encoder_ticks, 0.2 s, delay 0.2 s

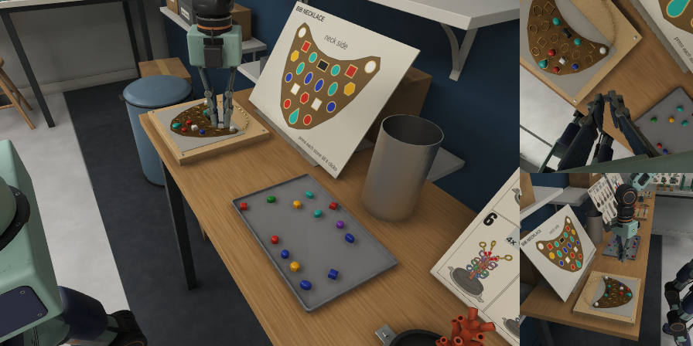R joints -26 33 -1 107 0 41 -30, 462 202 115, 0 -1 -100, 82 -57 1, 12. Torso joints 400. Base. Camera 163 -380 489, 44 64 -63, 83 -56 2
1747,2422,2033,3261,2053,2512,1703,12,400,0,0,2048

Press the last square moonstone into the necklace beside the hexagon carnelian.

1657,2496,2071,3150,2022,2544,1659,0,400,0,0,2048
